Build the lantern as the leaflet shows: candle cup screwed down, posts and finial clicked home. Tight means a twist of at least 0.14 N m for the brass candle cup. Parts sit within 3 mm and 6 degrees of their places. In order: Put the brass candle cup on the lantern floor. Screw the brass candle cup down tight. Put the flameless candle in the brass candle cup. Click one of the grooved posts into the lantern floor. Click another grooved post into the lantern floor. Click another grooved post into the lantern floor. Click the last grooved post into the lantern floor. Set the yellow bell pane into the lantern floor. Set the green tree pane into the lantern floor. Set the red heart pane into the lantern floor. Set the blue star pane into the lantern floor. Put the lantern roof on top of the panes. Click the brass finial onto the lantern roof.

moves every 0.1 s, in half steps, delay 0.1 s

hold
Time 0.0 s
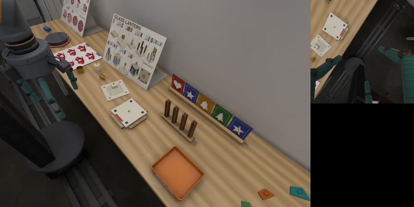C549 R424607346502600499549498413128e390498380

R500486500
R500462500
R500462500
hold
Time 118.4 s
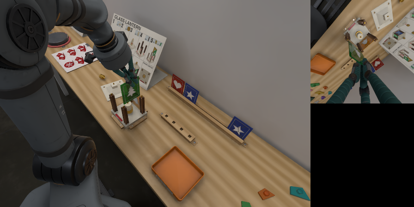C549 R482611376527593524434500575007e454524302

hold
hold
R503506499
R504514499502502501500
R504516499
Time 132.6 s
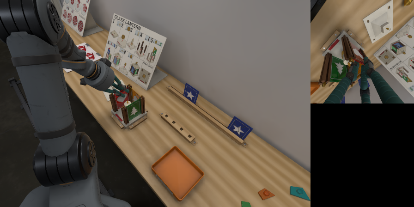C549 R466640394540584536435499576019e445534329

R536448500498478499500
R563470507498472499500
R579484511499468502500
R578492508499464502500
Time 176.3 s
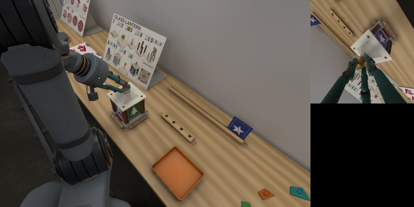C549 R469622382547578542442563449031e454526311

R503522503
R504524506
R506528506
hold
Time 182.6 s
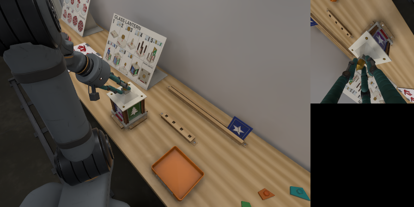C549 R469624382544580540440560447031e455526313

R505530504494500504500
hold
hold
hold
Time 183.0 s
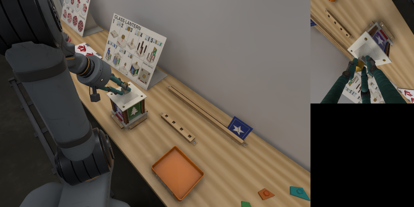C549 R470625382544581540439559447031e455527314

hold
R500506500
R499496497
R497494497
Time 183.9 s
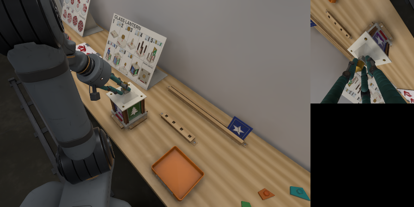C549 R469625382543582538439558446031e455526313

hold
hold
R498502499497500501513
hold
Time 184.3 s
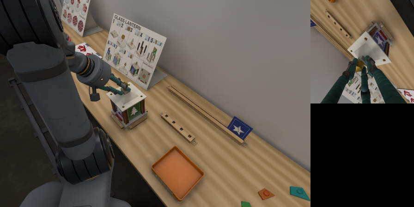C549 R469625382543581539439558447031e455526313

R500502500
R503500499500500500500
hold
hold
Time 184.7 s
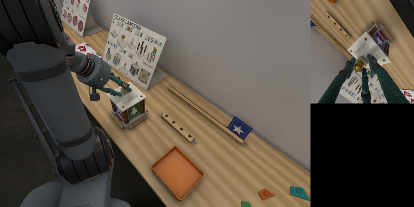C549 R469625382543582538439558446044e455526313

hold
hold
R491472495
R483440488500500500536
R479418482
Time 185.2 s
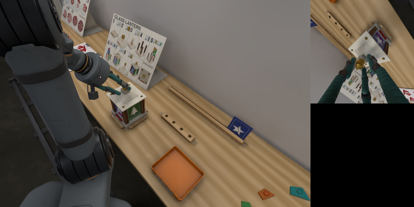C549 R468621381543582538439558446044e455526311

R479406482
R481400483
R482404485
R487442489
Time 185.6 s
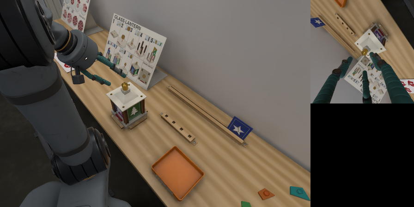C549 R464600377542582539438557446070e458524299

R495480496
hold
hold
hold
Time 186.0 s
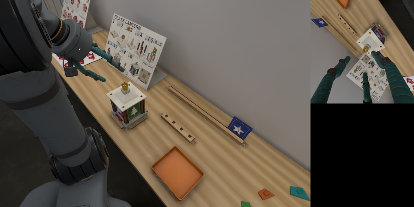C549 R463595376543582538438557446080e458524297

R500500500
hold
hold
hold
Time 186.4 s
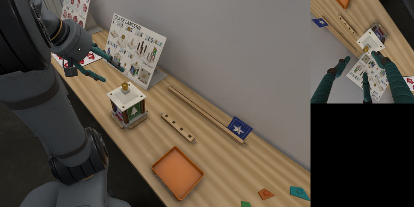C549 R463595376543582538438558446080e458524297

hold
hold
hold
hold
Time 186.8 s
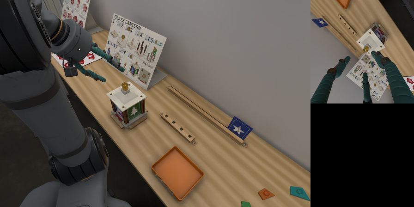C549 R463595376543582538438558446080e458524297

done
